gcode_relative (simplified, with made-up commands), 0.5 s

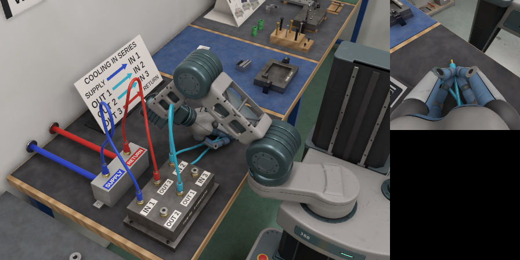R -79 -373 876, -54 55 -64, 82 17 -55, 7, tips 0 -9 160, 11 0 161, 0 17 157, -16 0 157. Base. Camera 836 32 1833, -63 -36 -69, -50 87 0

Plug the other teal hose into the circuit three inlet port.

G91 G1 X0.0 Y0.0 Z0.0 A0.0 B0.0 C0.0 S0.0
M100 (thumb) 0.0 3.9 -2.8
M100 (index) -6.5 0.0 -4.2
M100 (middle) 0.0 -9.4 -3.8
M100 (ring) 8.8 0.0 -3.5
